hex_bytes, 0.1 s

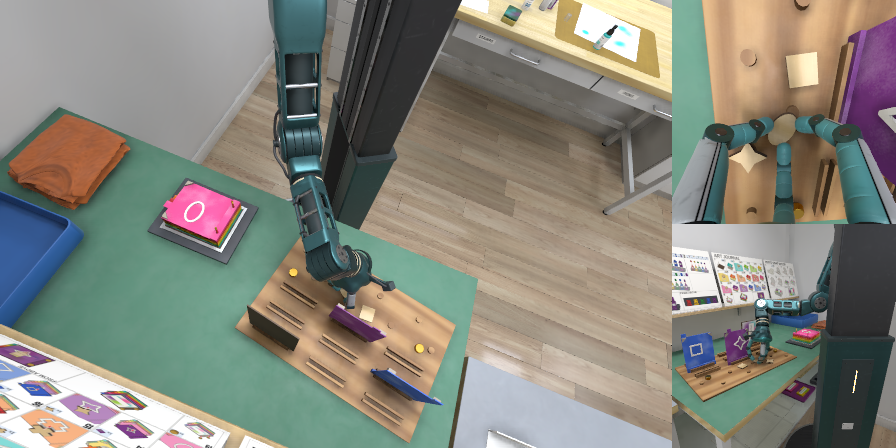R 157 837 227, 9 99 -14, -83 -1 -55, 30, tips 0 -23 152, 21 12 152, -20 12 152. Base. Camera 863, 14 89 44, 99 -15 0

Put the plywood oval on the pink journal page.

800800800800800800E8D800800800800800800800800800800800800
